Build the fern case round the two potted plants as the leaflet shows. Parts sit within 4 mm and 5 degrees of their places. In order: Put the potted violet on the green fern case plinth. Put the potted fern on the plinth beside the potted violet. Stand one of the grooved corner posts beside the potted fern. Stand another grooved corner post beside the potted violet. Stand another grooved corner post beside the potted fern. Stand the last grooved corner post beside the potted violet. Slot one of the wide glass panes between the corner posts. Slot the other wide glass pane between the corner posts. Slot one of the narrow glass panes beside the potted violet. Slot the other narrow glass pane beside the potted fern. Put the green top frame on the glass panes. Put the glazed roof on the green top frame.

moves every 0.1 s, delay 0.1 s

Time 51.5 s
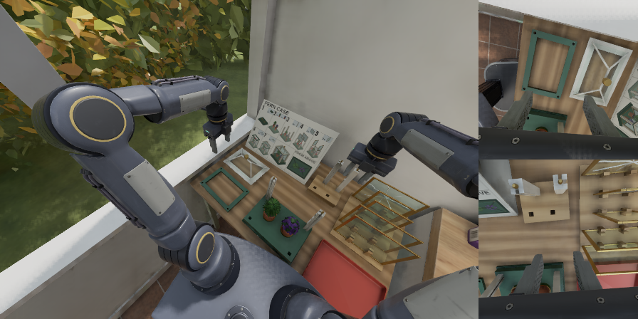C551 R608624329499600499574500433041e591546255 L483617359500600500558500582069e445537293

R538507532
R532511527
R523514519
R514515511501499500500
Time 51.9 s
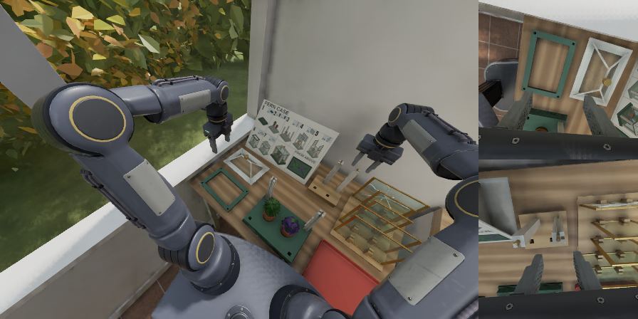C551 R621628341499600499574500433041e596557268 L483617359500600500558500582069e445537293

R506514504
R501510500
hold
hold
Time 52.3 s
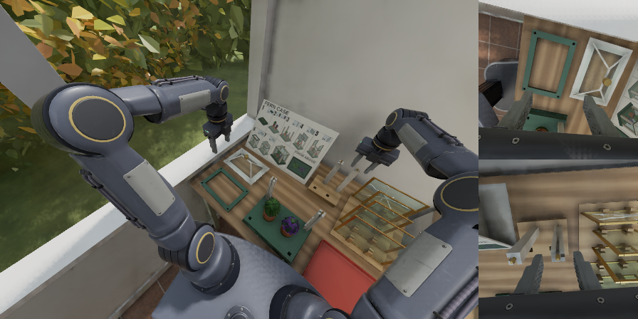C551 R623633342499600500575501434041e597559269 L483617359500600500558500582069e445537293

hold
R499506499500500499500
R499514499
R499524499500501499500
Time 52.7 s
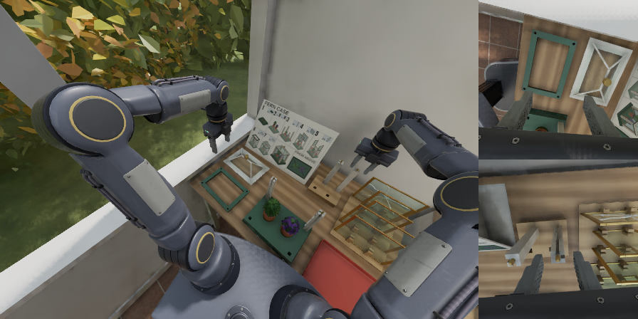C551 R623637342500600500575500434041e597559270 L483617359500600500558500582069e445537293

R500530499
R499527499
R500518499
R499509499
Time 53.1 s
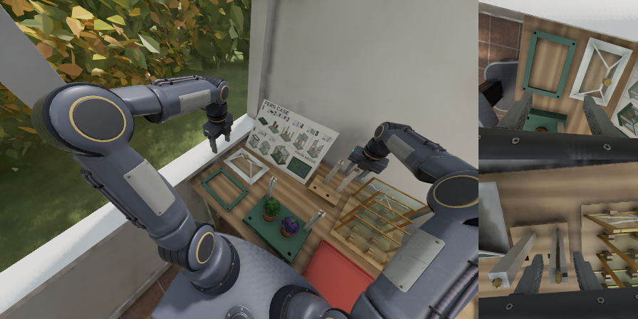C551 R623646342501600500574499433041e598562272 L483617359500600500558500582069e445537293

hold
hold
R500498499500500500460
R500499499
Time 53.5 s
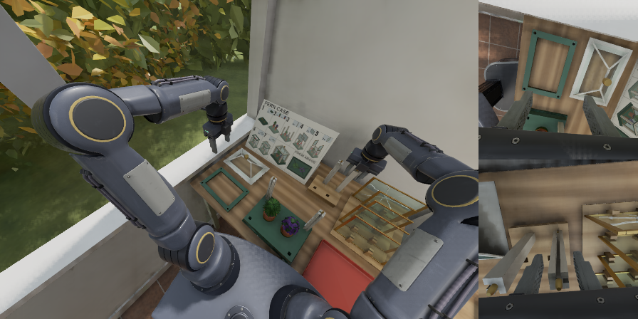C551 R623647342501600500574499433041e598562272 L483617359500600500558500582069e445537293

hold
hold
hold
hold
